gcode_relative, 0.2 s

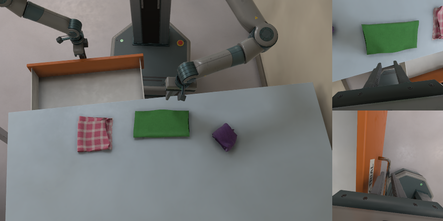R 293 -345 681, 13 2 -99, -98 -14 -13, 26. L 580 133 896, 2 -18 -98, 8 -98 18, 44. Base. Camera 1205 67 2430, -34 2 -94, -3 100 3

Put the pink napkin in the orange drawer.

T1 G91 G1 X-2.1 Y-7.5 Z25.9 A-0.2 B2.5 C-0.3 S26.5
